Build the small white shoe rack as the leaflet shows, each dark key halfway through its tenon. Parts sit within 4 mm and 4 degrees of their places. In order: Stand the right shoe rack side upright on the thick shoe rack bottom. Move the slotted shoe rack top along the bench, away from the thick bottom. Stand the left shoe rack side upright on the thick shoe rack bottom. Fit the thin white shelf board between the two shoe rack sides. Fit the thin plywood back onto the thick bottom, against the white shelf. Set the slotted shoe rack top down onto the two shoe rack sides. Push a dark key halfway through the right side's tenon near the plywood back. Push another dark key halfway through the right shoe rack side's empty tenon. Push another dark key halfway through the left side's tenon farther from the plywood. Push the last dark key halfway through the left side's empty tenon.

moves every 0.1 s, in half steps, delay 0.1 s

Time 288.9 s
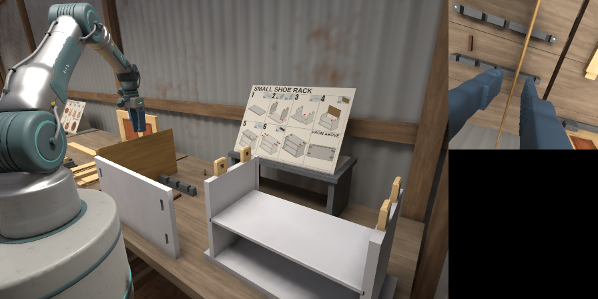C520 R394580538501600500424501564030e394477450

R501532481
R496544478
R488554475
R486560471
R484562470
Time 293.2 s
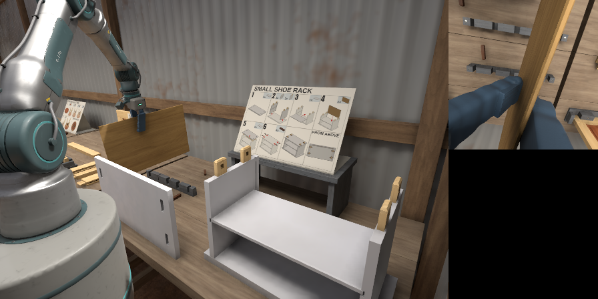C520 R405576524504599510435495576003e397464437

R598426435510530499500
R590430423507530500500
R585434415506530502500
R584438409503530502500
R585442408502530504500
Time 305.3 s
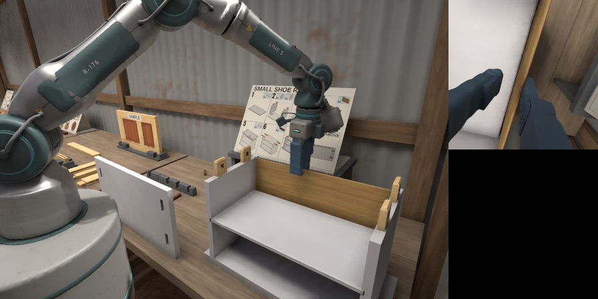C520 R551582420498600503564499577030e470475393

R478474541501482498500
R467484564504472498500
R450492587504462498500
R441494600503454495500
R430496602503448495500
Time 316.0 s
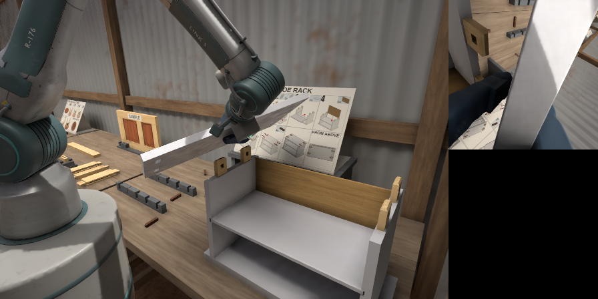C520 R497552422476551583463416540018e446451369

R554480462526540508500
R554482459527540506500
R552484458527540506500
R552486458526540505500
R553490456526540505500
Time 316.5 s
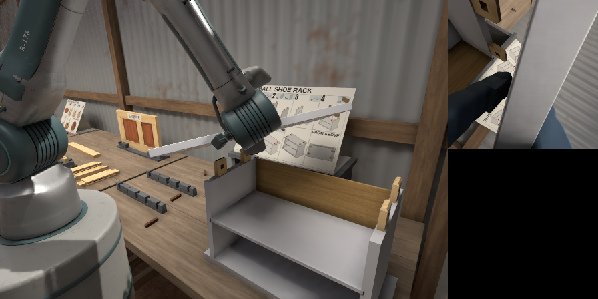C520 R512549412508529595482406530018e450454360

R554494454526542505500
R554494452526540505500
R551496452524538504500
R545498453522536503500
R540504457519532503500
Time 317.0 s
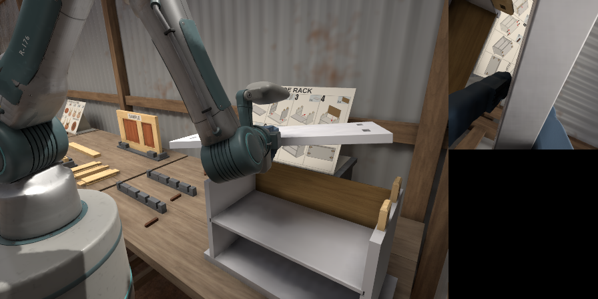C520 R527549400543511589495401515018e454458354

R532506463518526502500
R524510468514520500500
R517512475510516499500
R508516484507510500500
R503516492506504499500
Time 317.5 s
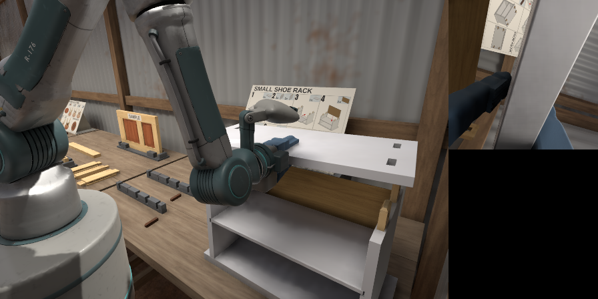C520 R536553391564503577500400503018e459463350

R498518496
R497510498
R496502499504500498500
hold
R497492501505500496500
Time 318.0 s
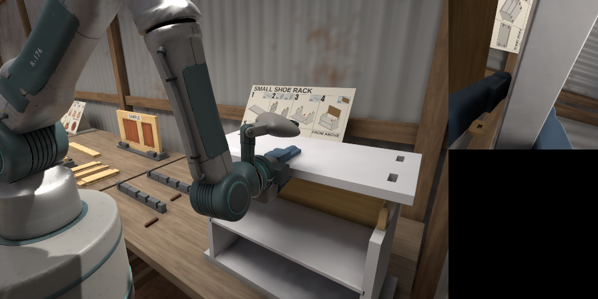C520 R537558390565502576501400502018e463467349

hold
hold
R497506498505502496500
R495518497506506494500
R497526498
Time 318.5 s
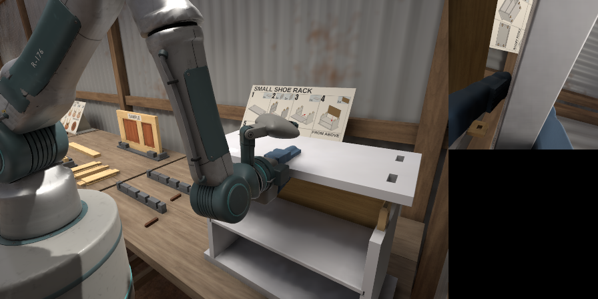C520 R537559390566501575500400501018e464468349

R496520499507502497500
R496518499
R497518498
R498514499
R497508501
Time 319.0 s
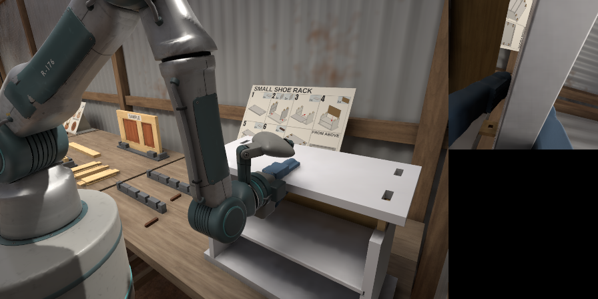C520 R536567390568498573498400499019e470475348

R497502501
hold
hold
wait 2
R498496499
R498502499
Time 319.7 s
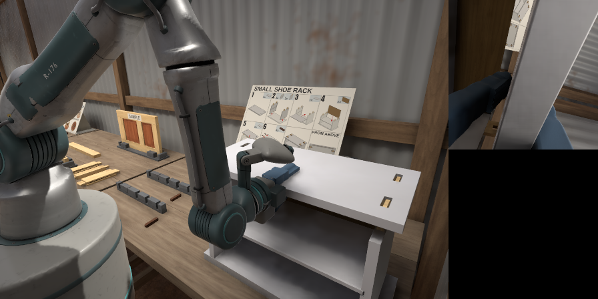C520 R536569390568498574499400499018e472477347

R498508499
R496514499
R496516499
R496512499
R497506498
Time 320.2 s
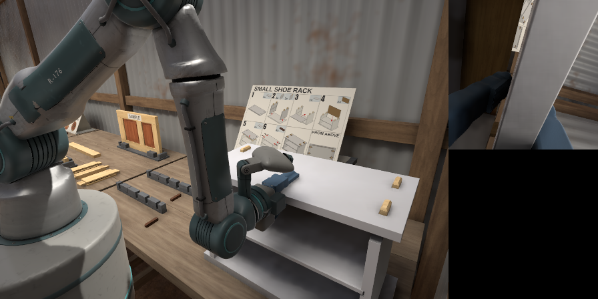C520 R536574390568498574498400499018e475481346

R496504499
R497502498502498497500
R498502499
R498502499
R496504499500500500522
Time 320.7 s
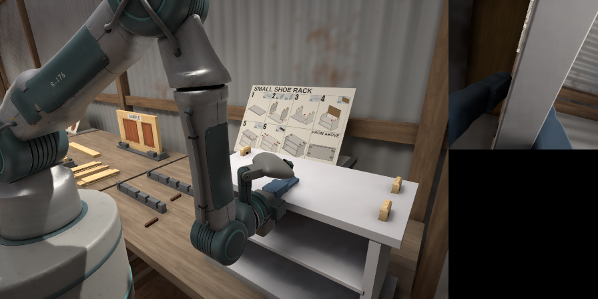C520 R536577389567498574498400499018e476484346

hold
hold
hold
hold
hold
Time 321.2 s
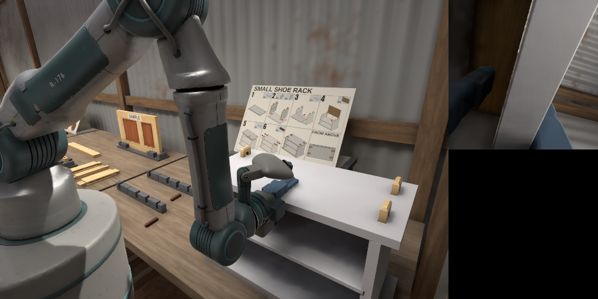C520 R536577389567499574499400500040e477484346

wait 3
R489494488
R478490471
R457490450500502500500
R441494434
R430498425500500500500
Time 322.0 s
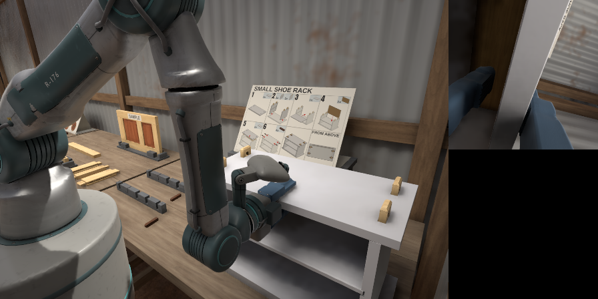C520 R532576384568499573499400500040e474483341

R428498424500498500485
R430498439
R432496462
R425498486
R421498500
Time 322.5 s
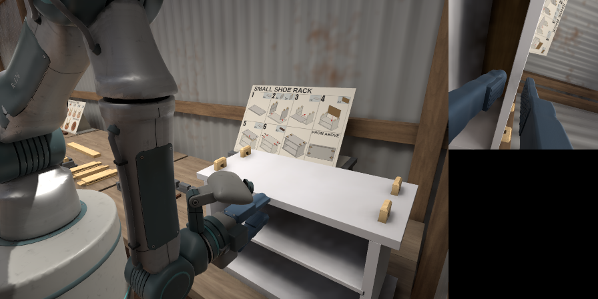C520 R514576368568499573499400500025e465482323

R433498506
R455496506
R478498504
hold
hold
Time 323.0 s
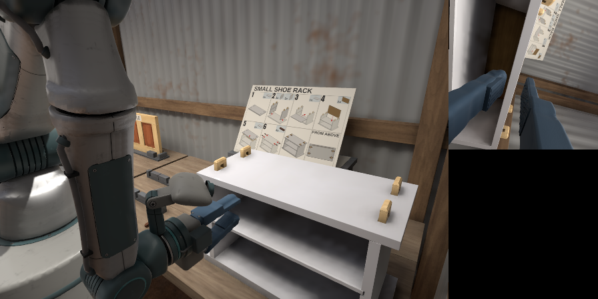C520 R500576368568499573499400500025e460482317

hold
hold
hold
R498498503
hold
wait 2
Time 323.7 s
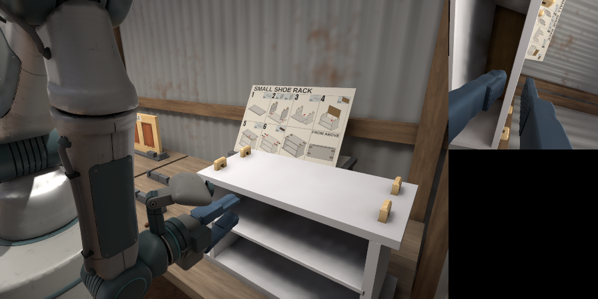C520 R500576368568499574499400500025e460482317

B499496500
B495486500
R500498500 B490471501
B485458501
B482449501
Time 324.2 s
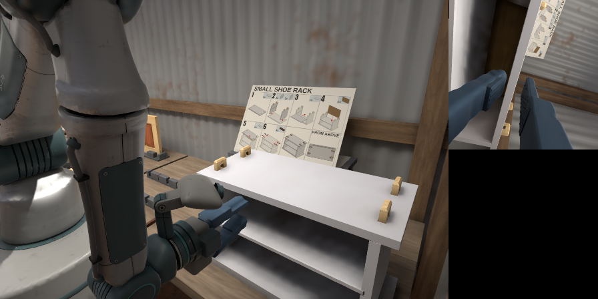C520 R506576364568499574499400500025e465482313

B481447500
B482450500
B485459501
B490471501
hold
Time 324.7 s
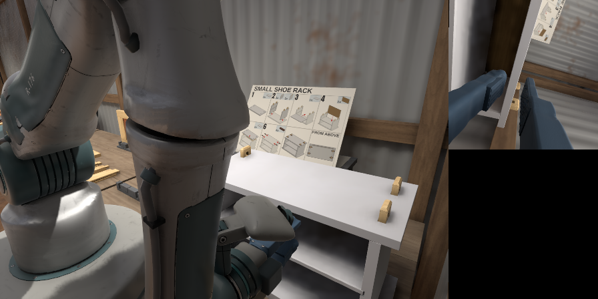C520 R527576347567499574499400500025e485482296

hold
hold
hold
hold
hold
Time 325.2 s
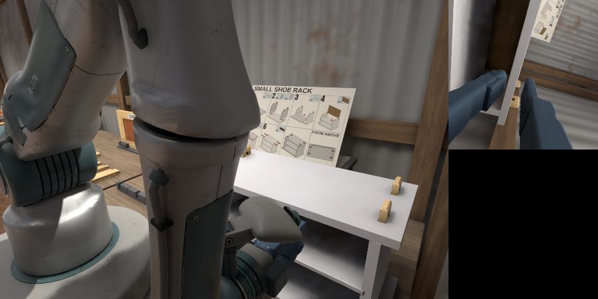C520 R528576346567499574499400500025e488482294

hold
hold
R492486516496490495500
R485472533493480493500
R475456556487466487500
R466446573482456483500
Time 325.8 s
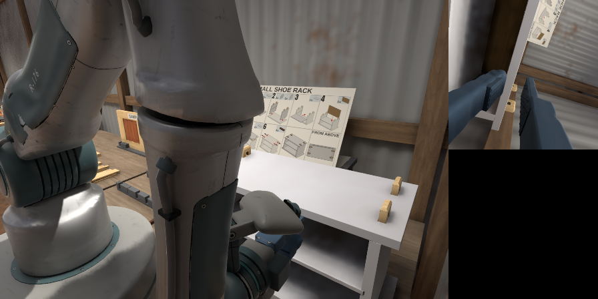C520 R527574349562499578496400502025e488479297

R459442588480448480500
R454444594478442478500
R454450599477440477500
R455456600477438477500
R456468603475438476500
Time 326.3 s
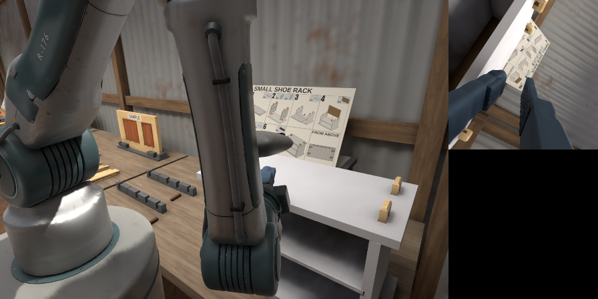C520 R517560371522509597475404514025e482462318

R457476601475438476500
R456484603478440476500
R457490604478440476500
R457496604476440475500
R459498602477442473500
